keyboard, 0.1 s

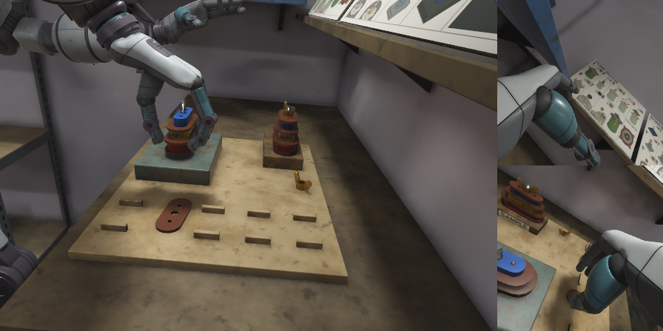R -110 214 549, 3 100 0, 99 -3 -13, 47, tips 21 24 153, 30 91 155, 6 92 154. L -74 29 921, 70 -8 -71, -65 34 -68, 119, tips 21 13 152, 30 -130 154, 6 -130 154. Camera 350, 3 43 90, 100 -7 0

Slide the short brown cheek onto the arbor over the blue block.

R> d1 f16 s15
